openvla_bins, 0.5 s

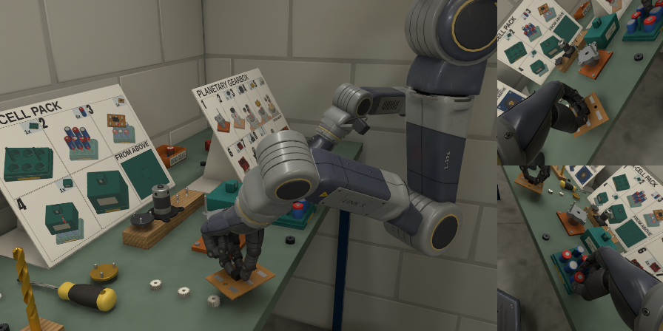R 129 69 961, 3 96 27, -98 8 -20, 9, tips 15 31 124, 15 64 125, 7 45 63, -10 42 56, -22 42 51. L -14 163 672, 1 94 34, 65 25 -72, 9, tips 14 -35 124, 24 -59 125, 6 -59 125, -10 -43 56, -22 -42 51. Base. Camera 439, -1 -94 -34

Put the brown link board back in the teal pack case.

128 128 128 128 128 128 54 128 120 128 128 135 128 128 127 134 128 126 130 129 126 131 128 128 128 128 128 128 0 128 128 128 128 128 128 128 128 128 128 128 128 128 128 128 128 128 128
